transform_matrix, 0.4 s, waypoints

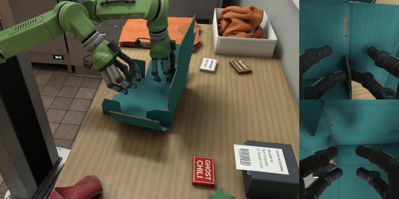R 454 -65 106, 67 -2 -74, 4 100 0, 24, tips 19 -22 146, 18 17 145, -18 18 145, -18 -18 145. L 519 114 43, 15 13 -98, 1 99 14, 50, tips 19 33 147, 18 -33 147, -18 -7 139, -18 7 140. Base. Camera 709 -727 613, -22 75 -63, 96 28 0
right matrix: -0.742 0.038 0.669 0.454 0.029 0.999 -0.025 -0.065 -0.670 0.001 -0.743 0.106; gripper: 0.024; thumb: 0.019 -0.022 0.146; index: 0.018 0.017 0.145; middle: -0.018 0.018 0.145; ring: -0.018 -0.018 0.145
left matrix: -0.989 0.012 0.148 0.519 0.032 0.991 0.133 0.114 -0.145 0.136 -0.980 0.043; gripper: 0.050; thumb: 0.019 0.033 0.147; index: 0.018 -0.033 0.147; middle: -0.018 -0.007 0.139; ring: -0.018 0.007 0.140
base: 0.000 0.000 0.000

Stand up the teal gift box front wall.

right matrix: -0.380 0.038 0.924 0.407 0.016 0.999 -0.034 -0.097 -0.925 0.002 -0.380 0.105; gripper: 0.031; thumb: 0.019 -0.024 0.146; index: 0.018 0.024 0.146; middle: -0.018 0.023 0.146; ring: -0.018 -0.024 0.146
left matrix: -0.990 0.013 0.143 0.519 0.033 0.991 0.134 0.114 -0.140 0.137 -0.981 0.041; middle: -0.018 0.004 0.134; ring: -0.018 -0.006 0.134
